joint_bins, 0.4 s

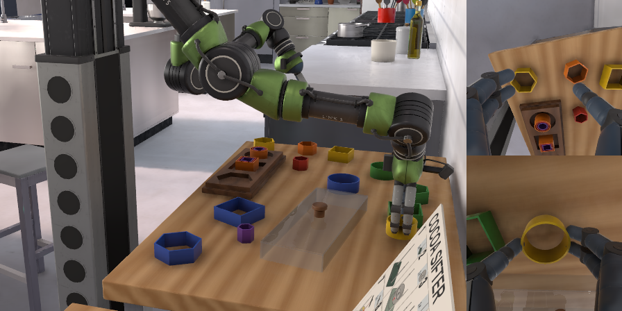R joints -2 33 51 40 -83 89, 658 -127 866, 0 0 -100, -4 -100 0, 52, tips 0 -34 145, 12 35 146, -12 35 146. L joints 62 -9 125 40 -102 116, 291 470 970, 0 0 -100, 96 -26 0, 74, tips 0 46 146, 12 -45 147, -12 -45 147. Torso joints 715. Base. Camera 653 -1268 1336, -28 91 -29, 96 30 0

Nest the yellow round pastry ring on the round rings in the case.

109 100 194 127 100 152 76 128 124 130 128 131 129 128 132 129 128 128 128 128 128 128 149 128 128 128 128 128 128 128 128 128 128 128 128 128
